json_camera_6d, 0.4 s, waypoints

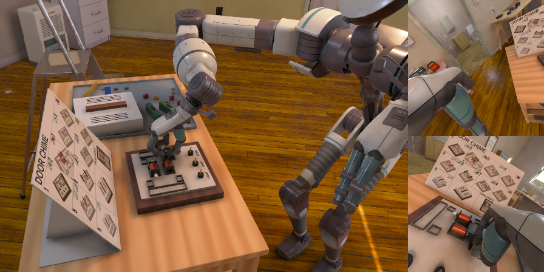R -126 64 1105, -11 87 49, -96 3 -26, 0, tips 24 46 134, 27 69 136, 9 55 79. L 304 88 663, -5 82 57, 72 -37 59, 119, tips 22 14 152, 30 -130 154, 6 -130 154. Base. Camera 732, 5 -82 -57
{"right": {"position": [-0.126, 0.064, 1.105], "rotation": [0.241, 0.499, -0.832, -0.965, 0.030, -0.262], "gripper": 0.000, "thumb": [0.024, 0.046, 0.134], "index": [0.027, 0.069, 0.136], "middle": [0.009, 0.055, 0.079]}, "left": {"position": [0.304, 0.088, 0.663], "rotation": [-0.695, -0.438, 0.570, 0.717, -0.368, 0.592], "gripper": 0.119, "thumb": [0.022, 0.014, 0.152], "index": [0.030, -0.130, 0.154], "middle": [0.006, -0.130, 0.154]}, "base": [0.000, 0.000, 0.000]}

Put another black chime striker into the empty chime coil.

{"right": {"position": [-0.124, 0.068, 1.101], "rotation": [0.241, 0.499, -0.832, -0.965, 0.031, -0.261], "gripper": 0.000, "thumb": [0.026, 0.055, 0.129], "index": [0.029, 0.059, 0.130], "middle": [0.009, 0.055, 0.080]}, "left": {"position": [0.304, 0.089, 0.663], "rotation": [-0.695, -0.439, 0.569, 0.717, -0.368, 0.592], "gripper": 0.119, "thumb": [0.022, 0.014, 0.152], "index": [0.030, -0.130, 0.154], "middle": [0.006, -0.130, 0.154]}, "base": [0.000, 0.000, 0.000]}
